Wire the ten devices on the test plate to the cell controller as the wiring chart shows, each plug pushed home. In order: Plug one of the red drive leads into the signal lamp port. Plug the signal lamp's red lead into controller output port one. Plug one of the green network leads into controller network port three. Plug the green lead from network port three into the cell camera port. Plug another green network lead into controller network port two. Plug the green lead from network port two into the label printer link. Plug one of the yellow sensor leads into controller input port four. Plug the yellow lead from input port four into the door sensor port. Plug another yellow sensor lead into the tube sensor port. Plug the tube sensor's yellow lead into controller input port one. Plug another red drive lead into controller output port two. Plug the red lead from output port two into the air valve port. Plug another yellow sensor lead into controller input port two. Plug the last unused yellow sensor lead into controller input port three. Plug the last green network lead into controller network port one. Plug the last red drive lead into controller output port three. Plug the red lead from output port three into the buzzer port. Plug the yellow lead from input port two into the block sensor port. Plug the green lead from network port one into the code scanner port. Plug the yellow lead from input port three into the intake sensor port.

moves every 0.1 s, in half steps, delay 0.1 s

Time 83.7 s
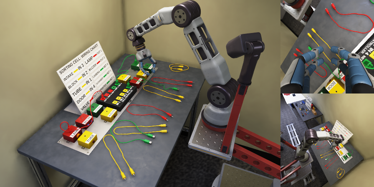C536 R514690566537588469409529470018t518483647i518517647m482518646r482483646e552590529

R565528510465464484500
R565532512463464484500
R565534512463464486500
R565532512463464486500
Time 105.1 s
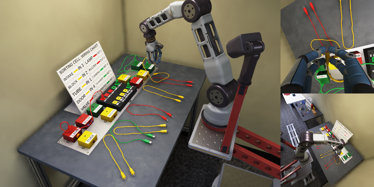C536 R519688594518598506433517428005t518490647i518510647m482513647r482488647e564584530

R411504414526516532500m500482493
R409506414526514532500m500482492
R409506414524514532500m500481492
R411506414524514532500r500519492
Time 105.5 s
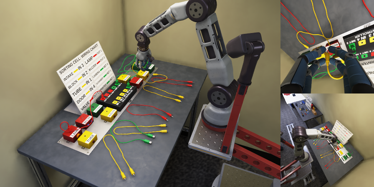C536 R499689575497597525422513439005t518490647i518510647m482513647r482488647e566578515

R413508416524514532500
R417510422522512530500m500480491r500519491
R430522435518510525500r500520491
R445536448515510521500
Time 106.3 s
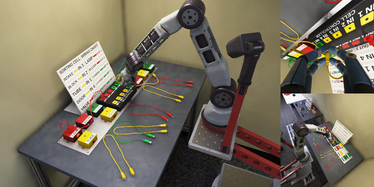C536 R474700553475584549412501452005t518490647i518510647m482512647r482488647e553580503

R500512500
R502504500
Rm500478489r500522490
Rm500477489
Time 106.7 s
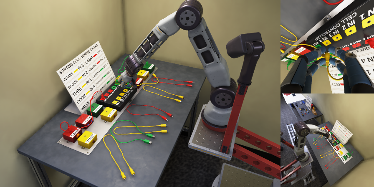C536 R474703553475584549412501452005t518490647i518510647m482512647r482488647e551582503

R500502500r500522489
R500512500r500523489
R502524500m500476488
R502534502500500502500
R502536502
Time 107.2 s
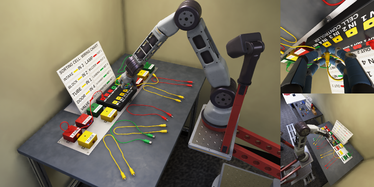C536 R474706553475584549412501452005t518490647i518510647m482512647r482488647e549583504

R500530500
R500520498m500475487r500524488
R500514500
R500512500
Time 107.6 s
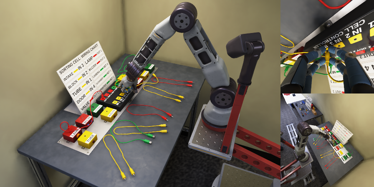C536 R474712553474583549412500452005t518490647i518510647m482512647r482488647e546585505

Rm500475487r500525488
Rr500525488
hold
Rm500474487
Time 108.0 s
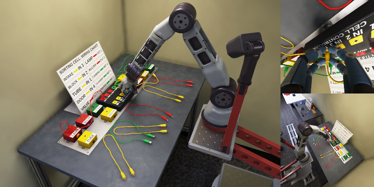C536 R474713553474583549412500452004t518490647i518510647m482512647r482488647e545586505

Rr500525487
Rr500526487
hold
Rm500473486
hold
Rr500526487
hold
Ri500501500m500472485r500527487
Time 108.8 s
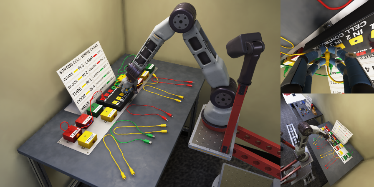C536 R474713553474583549412500452004t518490647i518510647m482512647r482488647e545586505

hold
hold
Rm500471485
hold
R502504500498500498500m500471484r500528486
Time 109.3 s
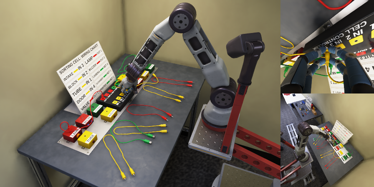C536 R474713553474583549412500452005t518490647i518510646m482512647r482488647e545586505

R502502502488500493500
R500500502479502489500
R498498502475500486500m500470484
R500498502473500484500r500529486
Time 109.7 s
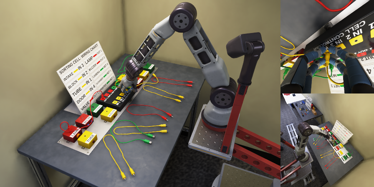C536 R474713553478588542412501453005t518490647i518511646m482512647r482488647e545586507

R500498502471500484500m500470483
R500502502473500486500
R500508500479500489500r500529485
R500512498486500493500m500470483
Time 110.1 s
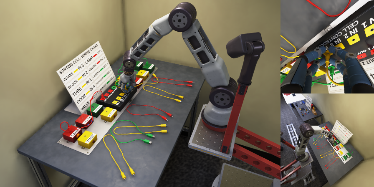C536 R474712553487596525412500453005t518490647i518511646m482512647r482488647e545587511

R500518496m500470483r500530485
R502518498m500470483r500530484
R502520498r500531484
hold
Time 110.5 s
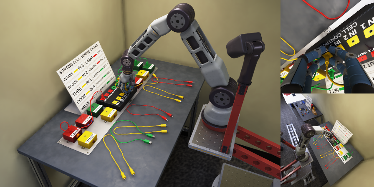C536 R474714553490598520412500453005t518490647i518511646m482511646r482488647e544588513

Rm500470484r500531484
Rr500531483
Rr500532483
Rm500469484
R502508500
R500502502t500501500m500476489r500526487
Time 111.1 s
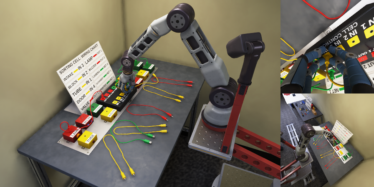C536 R474714553489597520412500453005t518490647i518511646m482511646r482488647e544588513

R500500502t500504500i500496500m500493498r500509497
Rt500505500m500498499r500503499
Rt500505500i500495500m500499499r500502499
Ri500495500m500498499
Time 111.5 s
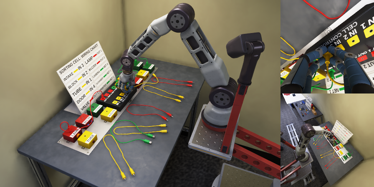C536 R474713553490598519412500453000t518494647i518508647m482514647r482487647e544588513

Rt500500499i500498500m500499500r500501499
Rt500493500i500505500m500502500r500498500
Rt500488500i500511500m500505500r500494500
Rt500488500i500512500r500494500
Rm500504500
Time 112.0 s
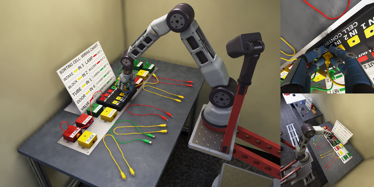C536 R474714553490598519412500453011t518486647i518513647m482517647r482484647e544589513

hold
hold
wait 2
R500490500
R500478500
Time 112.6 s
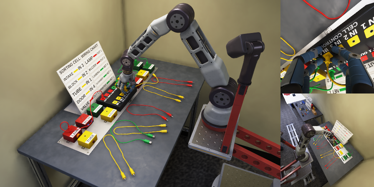C536 R474714553490598519412500453023t518480647i518519647m482520647r482481647e544589513

R500458502
R500442502500498500500
R504434506502494496500
R509438511505488490500
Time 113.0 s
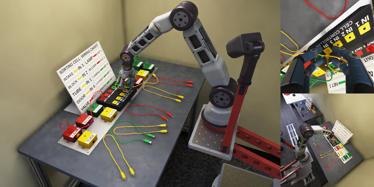C536 R474705553490598519412500452023t518480647i518520647m482520647r482481647e548585511

R517454519507480484500
R524470530509472479500t500502500i500498500m500498500r500502500
R530484536512464473500t500504499i500493498m500494498r500506498
R532490538512460471500t500502500i500498500m500498500r500502500
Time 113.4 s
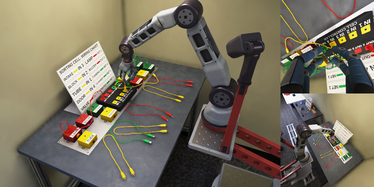C536 R478695557498597523421512440023t518481647i518519647m482519647r482481647e552583510

R533494540514460469500
R533492540514458469500i500502500
R534492538514458469500m500501500r500499500
R534494538514460469500
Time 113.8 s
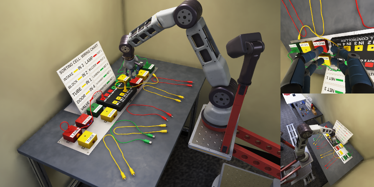C536 R486692566511594533448534421018t518483647i518517647m482517647r482483647e551583511

R531494540514460469500
R531492540514458469500
R531492540516458469500
R531496540516458471500
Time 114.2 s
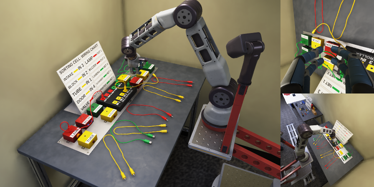C536 R493691575519586547484550415019t518483647i518517646m482518647r482483647e551584512

R530502538514458471500
R530506536514460469500
R528514536514460469500
R528518536514458471500
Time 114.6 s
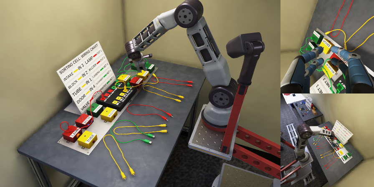C536 R500690584520576562523558422019t518483647i518517646m482518647r482483647e552583512

R526520534514458471500
R526518534514460471500
R526520534514458469500
R528520534514458469500
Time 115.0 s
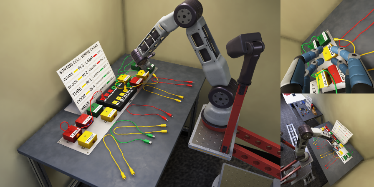C536 R506694593515564575558556441019t518483647i518517646m482518647r482483647e552584515

R528520534514458471500
R526520534514458471500
R526520534514458471500
R526520534514458471500
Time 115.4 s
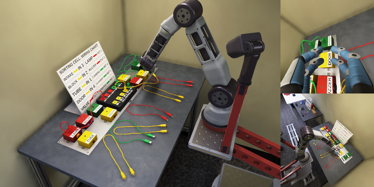C536 R511698601503554584585544469019t518483647i518517646m482518647r482483647e553585520

R526520534514458471500
R524522534514458471500
R524522532514458471500
R524522530514460471500
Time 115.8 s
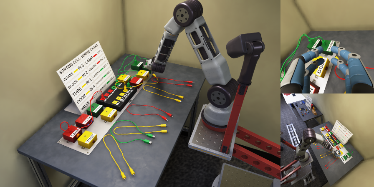C536 R516702608487546588597524502019t518483647i518517646m482518647r482483647e554588528

R520526527512466475500
R517536521509472481500
R511540513507480486500
R508540507503488492500
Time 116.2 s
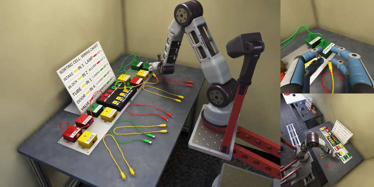C536 R520708614473542586596504528019t518483647i518517646m482518647r482483647e557592538

R502530502
R500520502
hold
hold
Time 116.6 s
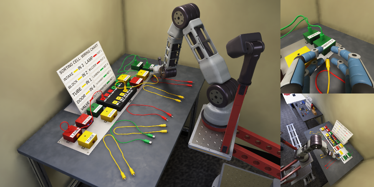C536 R521715615470543585594500534019t518483647i518517646m482518647r482483647e555597544

hold
hold
R500506498502502500500
R502514496502506500500
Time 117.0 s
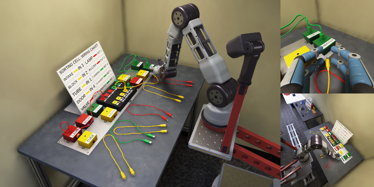C536 R521715615470542585594500533019t518483647i518517646m482518647r482483647e555597544

R502522496500506500500
R502524498500504500500
R502524500
R500522498
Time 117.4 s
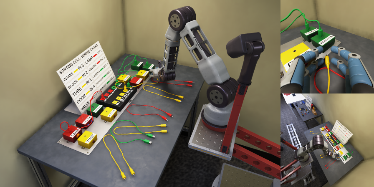C536 R522720615473542587595500530019t518483647i518517646m482518647r482483647e551601546

R500516500
R500512500
R500506500
hold
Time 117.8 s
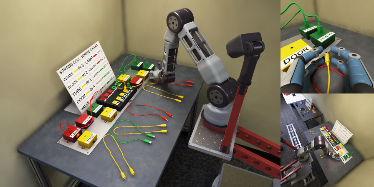C536 R522723614473542587595500530019t518483647i518517646m482518647r482483647e549604548

Rt500502500i500499500m500498500r500501500
Rt500505500i500496500m500495500r500505500
Rt500505500
Rt500505500i500495500m500494500r500505500
Rt500505500i500495500m500494500r500505500
Rt500505500m500499500r500501500
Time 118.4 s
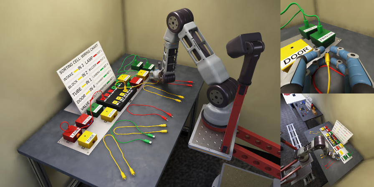C536 R522723614473542587595500530010t518488647i518514646m482515647r482486647e549604548

Rt500505500i500495500m500499499
Rt500505500i500495500
Rt500497500i500501500m500495499r500504499
Ri500502500m500494499r500505499
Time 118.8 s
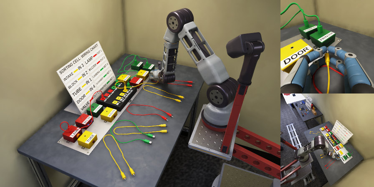C536 R522723614473542587595500530000t518494647i518509647m482515647r482486647e549604548

Ri500502500m500493499
Rr500506499
Rm500493498r500507499
R500498500m500492498r500507498
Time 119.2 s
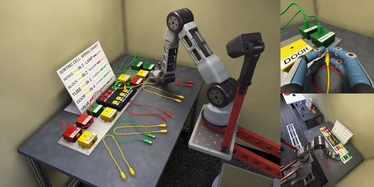C536 R522723614473542587595500530005t518490647i518510647m482514648r482486647e549604548

R500490500r500508498
R500474500m500491497r500508497
R500462500m500491497r500509497
R500460500m500490497
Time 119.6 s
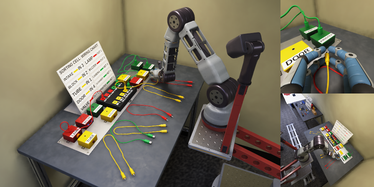C536 R522720614473542587595500530005t518489647i518510647m482513648r482486648e550602547

R500466500m500490496r500510496
R500480500m500490496r500511496
hold
Rm500489496r500512495
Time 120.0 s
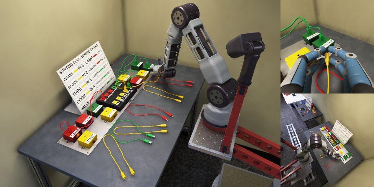C536 R522713614473542587595500530005t518489647i518510647m482512648r482486648e554596542

Rm500489495
R500500500500502500500r500513494
R500496500498504504500m500488495r500513494
R498492502493508508500m500488495r500514494
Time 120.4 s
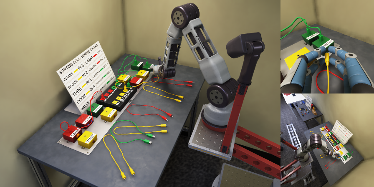C536 R522713614474542587596500529005t518489647i518510647m482513647r482487648e554596542

R496486502489516513500r500514494
R496480502483522517500m500487495
R496474504478528523500m500486494r500515493
R496472504476534527500
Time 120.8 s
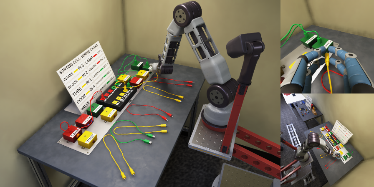C536 R521710615480548585598513516005t518489647i518510647m482513647r482487647e556592538

R494472502474534526500r500516493
R494472502474534528500m500485494
R496472502474534528500m500485493r500516493
R496472502474534526500r500517493
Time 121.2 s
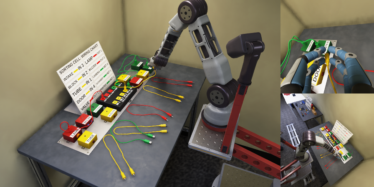C536 R521705615490561579593535486005t518489647i518510647m482513647r482487647e560586531

R494472502474534528500m500484493
R494472502474534528500r500517492
R496472502474536528500m500483493r500518492
R496474502474536528500
